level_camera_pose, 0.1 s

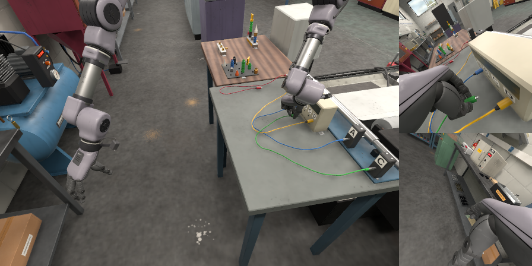R -388 599 382, 0 100 0, -57 0 -82, 96, tips 15 -12 123, 26 105 124, 5 106 125, -16 106 122, -40 102 103. L 382 634 736, 11 99 2, 14 0 -99, 8, tips 14 -32 124, 21 -55 126, 5 -56 124, -12 -43 56, -28 -40 50. Base. Camera 702, -4 70 71, 100 6 0
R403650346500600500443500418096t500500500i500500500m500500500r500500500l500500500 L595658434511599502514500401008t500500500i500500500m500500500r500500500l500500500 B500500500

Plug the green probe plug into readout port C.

L596659434511599502515500401000t502488497i499508497m500503499r500501500
